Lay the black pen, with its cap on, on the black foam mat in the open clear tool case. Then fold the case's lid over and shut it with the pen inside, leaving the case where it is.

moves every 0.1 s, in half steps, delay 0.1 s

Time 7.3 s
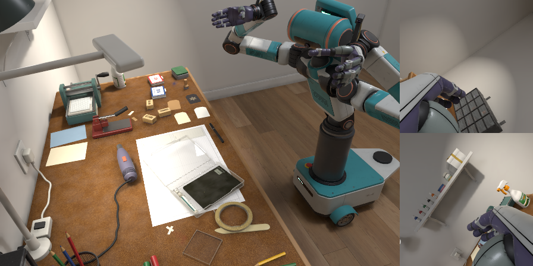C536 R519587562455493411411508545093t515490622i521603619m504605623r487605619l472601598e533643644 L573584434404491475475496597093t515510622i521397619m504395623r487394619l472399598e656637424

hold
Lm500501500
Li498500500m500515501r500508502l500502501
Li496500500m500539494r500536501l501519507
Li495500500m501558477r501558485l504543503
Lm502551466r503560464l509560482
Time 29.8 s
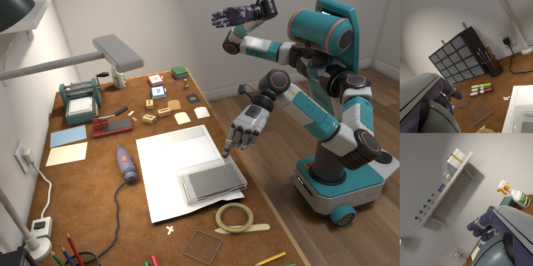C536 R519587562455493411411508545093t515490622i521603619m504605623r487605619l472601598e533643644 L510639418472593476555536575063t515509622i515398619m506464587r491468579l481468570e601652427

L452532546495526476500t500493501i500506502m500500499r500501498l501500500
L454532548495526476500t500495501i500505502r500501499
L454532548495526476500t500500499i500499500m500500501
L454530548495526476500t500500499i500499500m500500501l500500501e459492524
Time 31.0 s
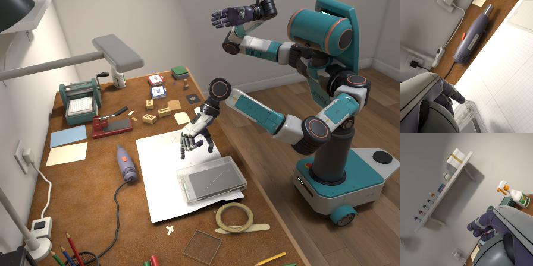C536 R519587562455493411411508545093t515490622i521603619m504605623r487605619l472601598e533643644 L483664445509595471595500530050t515500622i515405621m506464587r491468578l481467571e574652445

L502554494
L505532484
L507508478e511498488
L501498478498492500500
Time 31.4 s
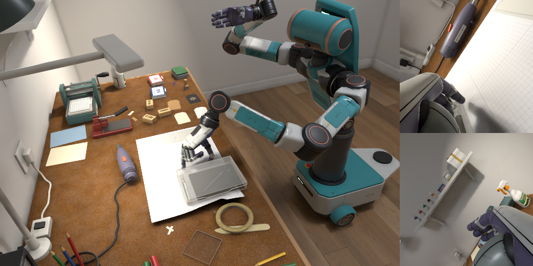C536 R519587562455493411411508545093t515490622i521603619m504605623r487605619l472601598e533643644 L484672442509595471595500530050t515500622i515405621m506464587r492468578l482467570e577656442

L493498478500486500500
L487498481500482500500
L485498481500482500500
L485498481500482500500i500503501
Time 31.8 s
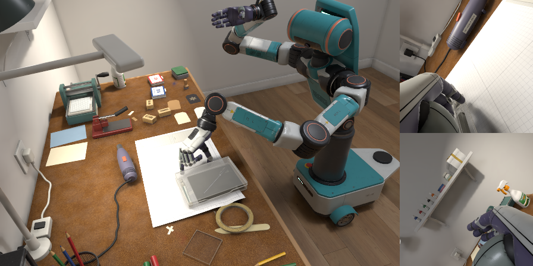C536 R519587562455493411411508545093t515490622i521603619m504605623r487605619l472601598e533643644 L481672438513595472591500542050t516500622i516405621m506464587r492468578l482467570e573654445

L487498481500482500500i500501500
L487498481498482502500i500501500
L487498483498482502500i500499500
L489500483500484500500
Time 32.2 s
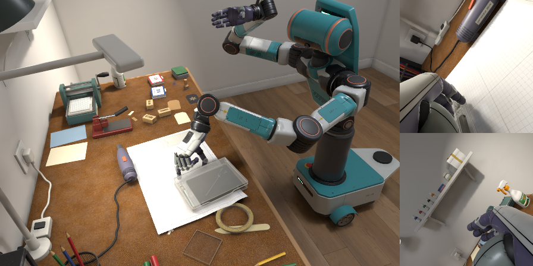C536 R519587562455493411411508545093t515490622i521603619m504605623r487605619l472601598e533643644 L478672434517595474584500554049t515500622i516407621m506464587r492468578l482467570e569652450

L491498486500486500500i499499500
L493498488500490500500
L494496492498492500500
L490484504
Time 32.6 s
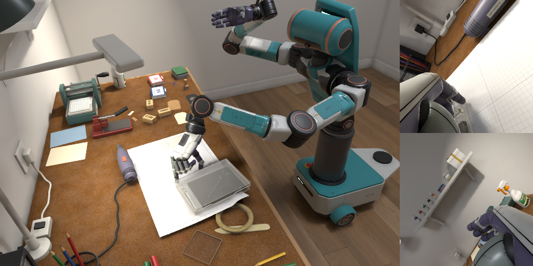C536 R519587562455493411411508545093t515490622i521603619m504605623r487605619l472601598e533643644 L476671431519595476579500561050t515500622i515406621m506464587r492468578l482467570e566649454

L487468513500498502500t500502500i500497499
L493448514t499505500i500495499
L504438506500500504500t499502501i500499500
L514442505501502512500t500504500i500497499
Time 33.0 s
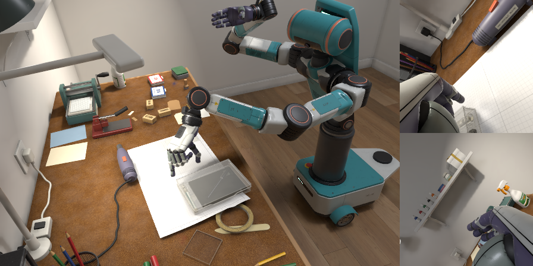C536 R519587562455493411411508545093t515490622i521603619m504605623r487605619l472601598e533643644 L475661433518595476579501562055t515503622i515403620m506464587r492468578l482467570e564644457

L522452507501502520500t500501500i500499500
L530462509503502526500t500504500i500496499e545512444
L533468514505504528500t500502500i500499500
L535472514505504530500t500503500i500497499
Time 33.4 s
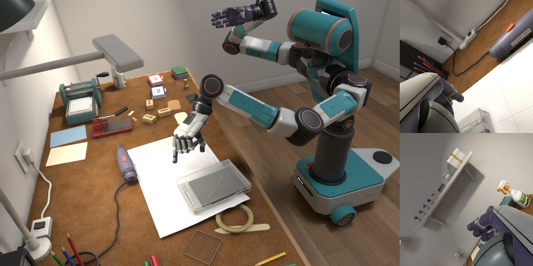C536 R519587562455493411411508545093t515490622i521603619m504605623r487605619l472601598e533643644 L480653436499597477579515560059t515506622i515400620m506464587r492468578l482467570e573646446

L535472514505504530500
L535472512503504530500t500503500
L535472512503504530500t500502500
L533474514505502530500t500502500i500498499
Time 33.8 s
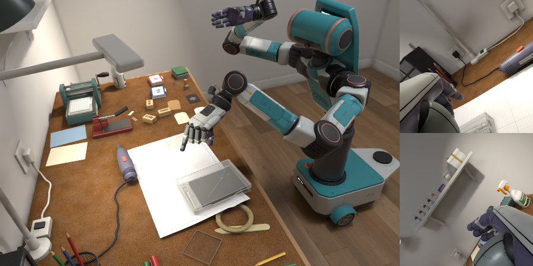C536 R519587562455493411411508545093t515490622i521603619m504605623r487605619l472601598e533643644 L487646439475595480575532558063t515509622i515398619m506464587r492468578l482467570e584652437

L531474513505502530500
L520484507503502518500i501499500
L508496502
hold
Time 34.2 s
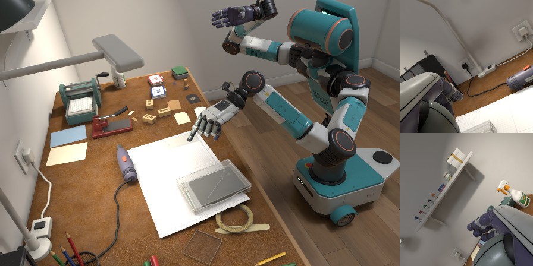C536 R519587562455493411411508545093t515490622i521603619m504605623r487605619l472601598e533643644 L491643440461590482570541558065t515510622i516397619m506464587r492468578l482467570e590655433

hold
L494506502506486502500t501498500i500501500
L486514503510472504500t500495500i499504501
L484518505512468503500t500492500i499507502
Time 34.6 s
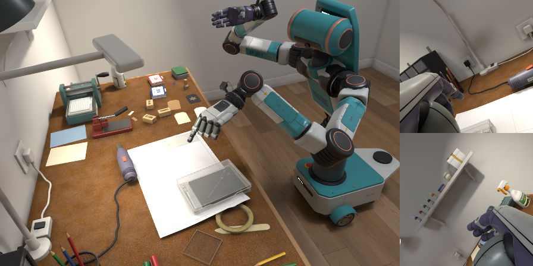C536 R519587562455493411411508545093t515490622i521603619m504605623r487605619l472601598e533643644 L489645441462591482563540567062t515508622i516399619m506464587r492468578l482467570e586656435

L486518505512468503500t500490500i500509503
L486518505512466505500t500490499i500510501
L484518505512466505500t500492497i500508498e467498526
L484518505512468505500t500496499i500503500
